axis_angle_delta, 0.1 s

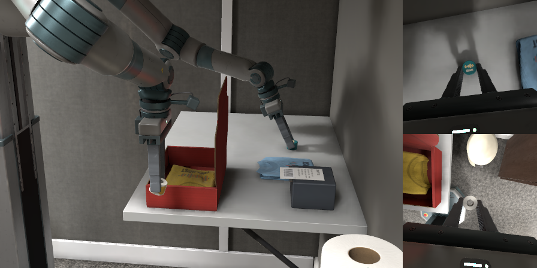R 400 -269 128, 0 0 -100, -1 -100 0, 35. L 729 335 22, 42 0 -91, -1 -100 0, 36. Base. Camera 646 -1348 634, -12 94 -33, 99 13 0

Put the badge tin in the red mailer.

right position: 0.0 0.0 0.0; gripper: 3.3
left position: -0.2 -0.1 0.7; gripper: 3.2
base: 0.0 0.0 0.0
